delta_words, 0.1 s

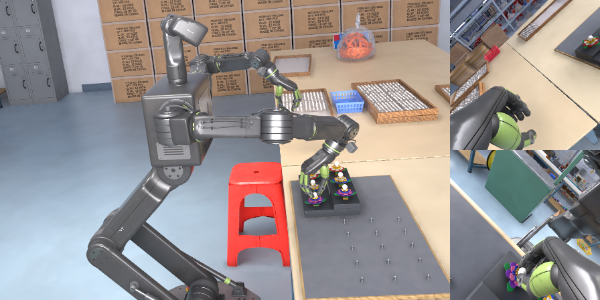R 219 741 1529, 0 100 -1, -99 0 -14, 7, tips 15 38 123, 21 61 126, 4 59 125, -13 55 122, -28 57 109. L 195 613 2049, -1 100 0, -98 -1 19, 25, tips 15 -27 125, 21 -66 125, 4 -67 125, -13 -67 122, -28 -69 109. Base. Camera 815, -3 35 94, 100 9 0

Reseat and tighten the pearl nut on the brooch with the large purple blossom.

R right 1 cw 1 close 7t502517494i499484494m500496498r500500500l500499500 L right 0 open 1t500500500i500500500m500500500r500500500l500500500 B500500500
